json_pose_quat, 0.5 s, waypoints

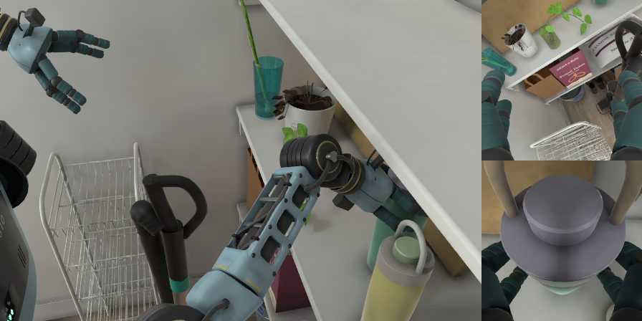R 739 40 184, 82 5 -57, 6 -100 0, 71, tips 19 -43 131, 19 44 131, -19 42 131, -19 -42 131. L 233 343 323, 81 -6 -58, -35 -85 -40, 112, tips 19 66 131, 19 -66 131, -19 -66 131, -19 66 131. Camera 364 -421 675, 16 78 -61, 98 -20 0
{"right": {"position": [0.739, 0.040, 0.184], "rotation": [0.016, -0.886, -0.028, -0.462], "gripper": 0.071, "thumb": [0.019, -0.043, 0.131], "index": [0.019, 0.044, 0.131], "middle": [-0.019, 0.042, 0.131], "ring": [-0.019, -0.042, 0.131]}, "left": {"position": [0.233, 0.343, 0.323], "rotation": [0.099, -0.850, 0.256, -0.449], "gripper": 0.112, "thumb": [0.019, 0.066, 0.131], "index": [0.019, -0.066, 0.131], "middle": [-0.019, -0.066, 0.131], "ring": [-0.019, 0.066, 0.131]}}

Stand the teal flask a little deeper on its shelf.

{"right": {"position": [0.739, 0.040, 0.174], "gripper": 0.057, "thumb": [0.019, -0.024, 0.129], "index": [0.019, 0.012, 0.127], "middle": [-0.019, 0.013, 0.127], "ring": [-0.019, -0.013, 0.127]}, "left": {"rotation": [0.100, -0.850, 0.256, -0.450]}}
